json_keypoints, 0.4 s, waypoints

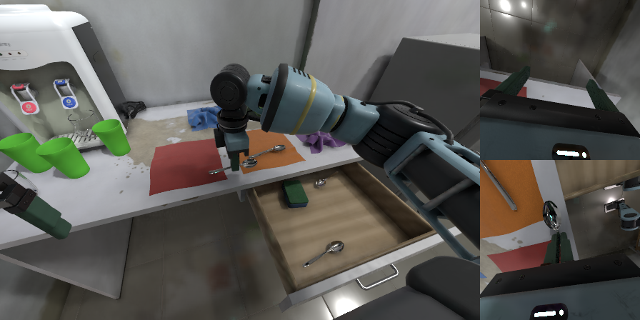R 567 -109 182, -3 0 -100, -100 7 3, 4. L 420 242 282, 0 0 -100, 0 100 0, 110. Base. Head -17 43. Camera 244 -24 513, 70 -22 -68, -29 -96 0
{"right": {"points": [570.7, -108.8, 301.7, 579.4, -109.7, 181.4, 555.0, -108.0, 182.1]}, "left": {"points": [420.2, 241.6, 402.3, 420.1, 306.7, 282.4, 420.2, 176.7, 282.3]}, "base": [0.0, 0.0, 0.000], "head": [-0.299, 0.752]}

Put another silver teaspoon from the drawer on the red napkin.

{"right": {"points": [626.6, -16.3, 295.1, 635.6, -16.6, 175.0, 615.2, -15.9, 175.2]}, "left": {"points": [420.1, 241.6, 402.2, 420.1, 306.6, 282.2, 420.2, 176.6, 282.3]}, "base": [-0.2, -0.2, 0.000], "head": [-0.301, 0.751]}
